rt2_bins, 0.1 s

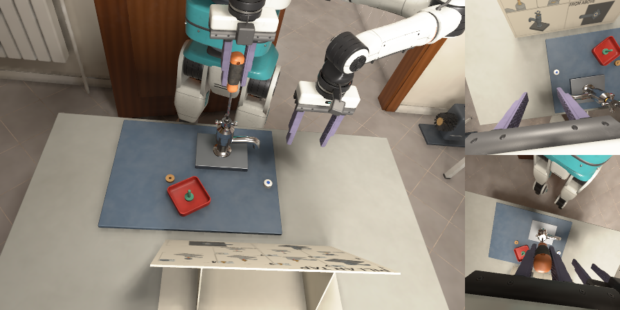R 408 99 296, 0 0 -100, -38 92 0, 32. L 413 307 180, 1 0 -100, 29 -96 0, 76. Base. Camera 1007 203 811, -60 -7 -79, -28 95 12

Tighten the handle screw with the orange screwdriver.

0 128 128 128 129 128 84 254 128 128 128 128 128 128 104 128 128 128
